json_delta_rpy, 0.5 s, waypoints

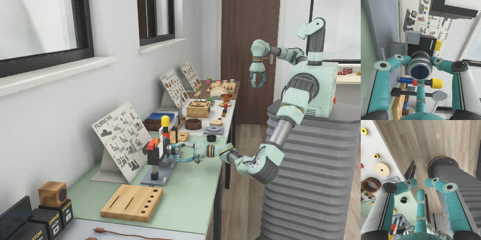R 390 -361 279, 0 0 -100, -86 52 0, 19, tips 0 -18 146, 15 9 147, -15 9 146. L 550 369 96, 95 31 -1, -18 58 79, 43, tips 0 29 146, 27 -16 146, -24 -14 146. Base. Camera -151 1538 670, 48 -83 -30, -87 -49 -2

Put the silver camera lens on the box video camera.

{"right": {"position": {"x": 0.0, "y": 0.1, "z": 0.1}, "thumb": {"thumb_x": 0.0, "thumb_y": 0.1, "thumb_z": 0.0}, "index": {"index_x": -0.2, "index_y": -0.3, "index_z": -0.2}, "middle": {"middle_x": -0.5, "middle_y": 0.4, "middle_z": -0.1}}, "left": {"position": {"x": 1.5, "y": -0.7, "z": -1.3}, "rotation": {"roll": 63.6, "pitch": 14.9, "yaw": 9.5}, "grip": 0.20, "thumb": {"thumb_x": 0.0, "thumb_y": -26.1, "thumb_z": -12.1}, "index": {"index_x": -31.6, "index_y": 19.7, "index_z": -18.4}, "middle": {"middle_x": 29.8, "middle_y": 17.2, "middle_z": -17.5}}, "base": {"forward": 0.0, "left": 0.1, "turn_left": 0.0}}
